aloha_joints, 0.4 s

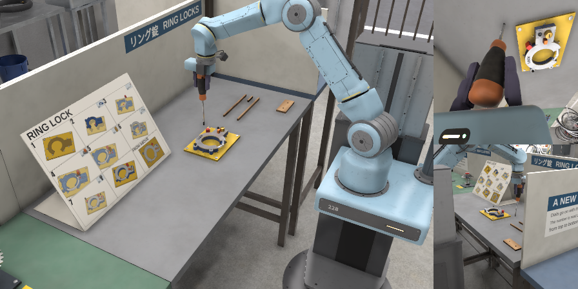R joints 107 39 22 78 -35 77 -105, 21 -585 1009, 2 -1 -100, 1 100 -1, 35. Torso joints 497. Camera 1214 113 1679, -73 -40 -55, -48 88 0
[1.863, 0.681, 0.376, 1.363, -0.616, 1.341, -1.834, 0.48, 0.497]

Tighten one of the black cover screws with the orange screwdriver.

[1.888, 0.697, 0.412, 1.359, -0.621, 1.344, -1.832, 0.41, 0.496]
